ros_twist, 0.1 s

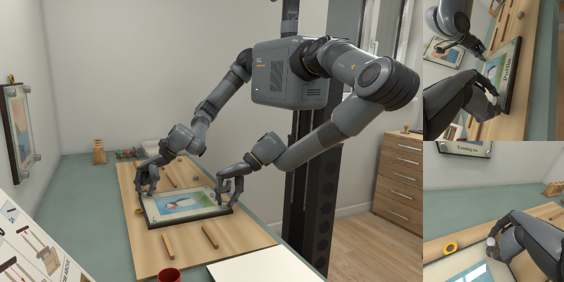R 599 0 40, 22 34 -91, 66 -74 -11, 7, tips 16 30 123, 25 63 124, 6 44 64, -13 42 57. L 390 179 44, 33 25 -91, -75 65 -10, 8, tips 17 -30 123, 25 -63 124, 6 -45 63, -14 -43 56. Base. Camera 735 886 425, -38 -89 -23, -92 39 0

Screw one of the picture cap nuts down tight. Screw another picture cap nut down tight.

right_twist: {linear: {x: 0.003, y: -0.002, z: 0.008}, angular: {x: -0.30, y: 0.15, z: 0.81}}
right_gripper: {position: 0.000}
right_thumb: {thumb_x: 0.000, thumb_y: 0.000, thumb_z: 0.000}
right_index: {index_x: 0.000, index_y: 0.014, index_z: 0.006}
right_middle: {middle_x: 0.000, middle_y: 0.010, middle_z: -0.009}
right_ring: {ring_x: -0.002, ring_y: 0.012, ring_z: -0.016}
left_twist: {linear: {x: -0.006, y: 0.002, z: -0.001}, angular: {x: -0.21, y: 0.28, z: 0.85}}
left_gripper: {position: 0.000}
left_thumb: {thumb_x: 0.002, thumb_y: 0.009, thumb_z: 0.001}
left_index: {index_x: -0.002, index_y: -0.012, index_z: 0.010}
left_middle: {middle_x: 0.000, middle_y: 0.000, middle_z: 0.000}
left_ring: {ring_x: 0.000, ring_y: 0.000, ring_z: 0.000}
cmd_vel: {linear: {x: 0.000, y: 0.000}, angular: {z: 0.00}}
